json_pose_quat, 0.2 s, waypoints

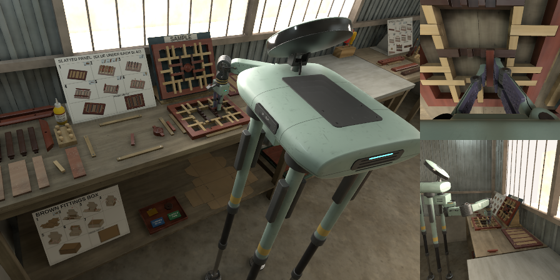R 634 22 31, 0 0 -100, 98 19 0, 13. Base. Camera -547 612 861, 70 -34 -63, -35 -93 11
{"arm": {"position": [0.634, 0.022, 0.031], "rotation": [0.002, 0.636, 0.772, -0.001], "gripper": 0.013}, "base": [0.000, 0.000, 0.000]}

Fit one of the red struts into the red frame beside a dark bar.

{"arm": {"position": [0.634, 0.022, 0.027], "rotation": [0.003, 0.636, 0.772, -0.002], "gripper": 0.000}, "base": [-0.001, 0.000, 0.000]}
